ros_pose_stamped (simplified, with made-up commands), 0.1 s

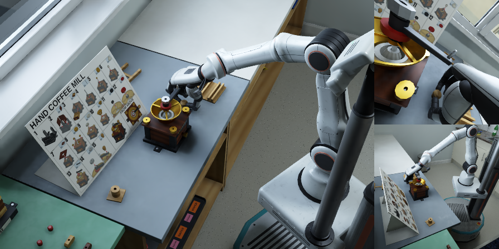R 614 155 9, 1 0 -100, 96 28 1, 9, tips 25 43 154, 25 86 156, 9 61 97, -14 57 87, -30 57 78. Base. Camera -442 979 1389, 52 -42 -74, -63 -78 -1
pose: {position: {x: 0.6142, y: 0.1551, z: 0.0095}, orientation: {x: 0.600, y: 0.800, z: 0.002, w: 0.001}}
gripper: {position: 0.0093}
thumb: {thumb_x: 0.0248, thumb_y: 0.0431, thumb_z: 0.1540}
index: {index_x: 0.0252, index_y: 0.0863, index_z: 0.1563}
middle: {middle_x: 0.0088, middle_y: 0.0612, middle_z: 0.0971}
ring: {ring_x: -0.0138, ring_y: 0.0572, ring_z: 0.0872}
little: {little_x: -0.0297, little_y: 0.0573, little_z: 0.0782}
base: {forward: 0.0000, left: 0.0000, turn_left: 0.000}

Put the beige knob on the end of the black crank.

gripper: {position: 0.0000}
thumb: {thumb_x: 0.0257, thumb_y: 0.0507, thumb_z: 0.1513}
index: {index_x: 0.0264, index_y: 0.0785, index_z: 0.1533}
middle: {middle_x: 0.0088, middle_y: 0.0613, middle_z: 0.0932}
ring: {ring_x: -0.0138, ring_y: 0.0583, ring_z: 0.0833}
little: {little_x: -0.0297, little_y: 0.0582, little_z: 0.0753}
base: {forward: 0.0000, left: 0.0001, turn_left: 0.000}
